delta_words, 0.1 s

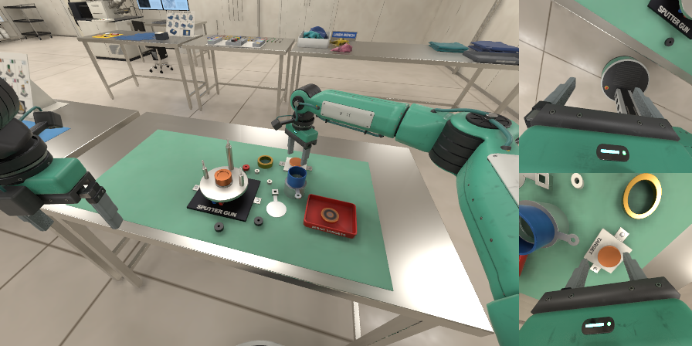R 135 449 578, 0 100 -1, -50 1 86, 66. L -307 295 199, 0 100 0, 100 0 3, 110. Camera 502, 0 68 74, 100 0 0

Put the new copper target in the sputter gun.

R right 1 down 6 away 4 L right 0
